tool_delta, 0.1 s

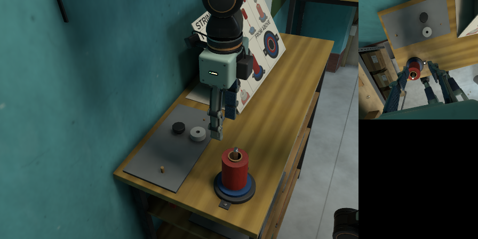R 56 471 526, 0 100 0, 50 0 87, 62. Camera 643, -6 66 75, 100 9 0

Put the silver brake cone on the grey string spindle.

R533521530500500500500
